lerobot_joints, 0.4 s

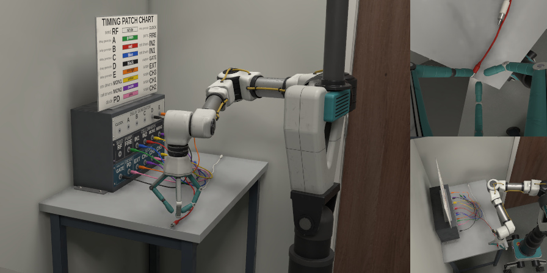R joints 89 16 -102 124 81 -81 -78, 386 86 16, -1 0 -100, -99 -12 1, 24, tips 0 -18 168, 16 9 168, -16 9 168. Torso joints 367. Base. Camera -414 1269 656, 50 -83 -26, -85 -52 2
{"j1.pos": 88.9, "j2.pos": 15.7, "j3.pos": -102.3, "j4.pos": 124.0, "j5.pos": 80.5, "j6.pos": -80.7, "j7.pos": -77.8, "grip.pos": 14, "thumb_x.pos": 0.0, "thumb_y.pos": -18.4, "thumb_z.pos": 167.5, "index_x.pos": 16.1, "index_y.pos": 9.0, "index_z.pos": 167.8, "middle_x.pos": -15.9, "middle_y.pos": 9.4, "middle_z.pos": 167.9, "t1.pos": 367.0, "forward.pos": 0.0, "left.pos": 0.0, "turn_left.pos": 0.0}

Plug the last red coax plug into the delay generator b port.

{"j1.pos": 86.0, "j2.pos": 16.5, "j3.pos": -105.4, "j4.pos": 123.1, "j5.pos": 75.9, "j6.pos": -78.8, "j7.pos": -78.4, "grip.pos": 14, "thumb_x.pos": 0.0, "thumb_y.pos": -18.9, "thumb_z.pos": 168.3, "index_x.pos": 16.6, "index_y.pos": 9.3, "index_z.pos": 167.9, "middle_x.pos": -16.4, "middle_y.pos": 9.0, "middle_z.pos": 167.8, "t1.pos": 367.1, "forward.pos": 0.2, "left.pos": 0.3, "turn_left.pos": 0.0}
